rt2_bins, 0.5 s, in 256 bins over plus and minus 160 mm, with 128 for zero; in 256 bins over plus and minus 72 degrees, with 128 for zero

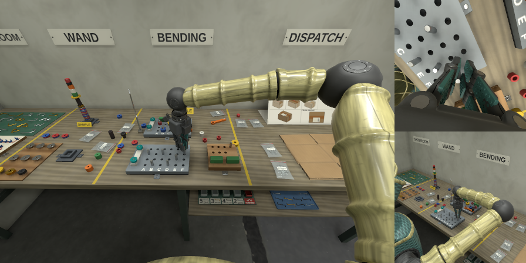R 642 145 854, 1 1 -100, 78 -63 0, 10. Base. Head 7 37. Camera 137 10 1322, 79 10 -60, 12 -99 0

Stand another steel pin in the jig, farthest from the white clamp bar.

0 128 128 120 128 128 128 255 128 128 128 128 128
